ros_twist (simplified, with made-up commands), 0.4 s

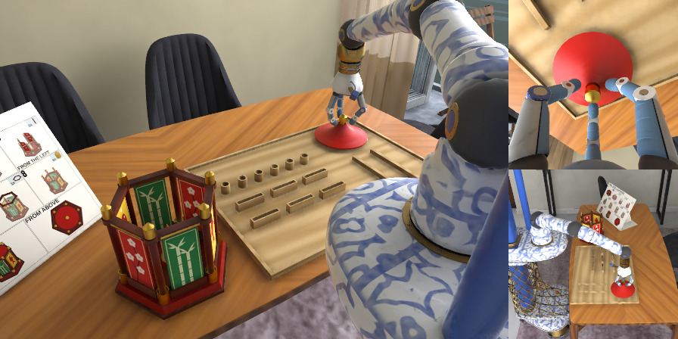R 619 -290 816, 1 0 -100, 86 51 0, 43, tips 0 -30 147, 26 15 147, -26 15 146. Base. Camera -162 483 1366, 71 -42 -57, -52 -86 -1

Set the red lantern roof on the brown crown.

twist: {linear: {x: 0.000, y: 0.000, z: -0.003}, angular: {x: 0.00, y: 0.00, z: 0.00}}
gripper: {position: 0.026}
thumb: {thumb_x: 0.000, thumb_y: 0.025, thumb_z: 0.000}
index: {index_x: -0.023, index_y: -0.013, index_z: 0.000}
middle: {middle_x: 0.022, middle_y: -0.013, middle_z: -0.002}
cmd_vel: {linear: {x: 0.000, y: 0.000}, angular: {z: 0.000}}
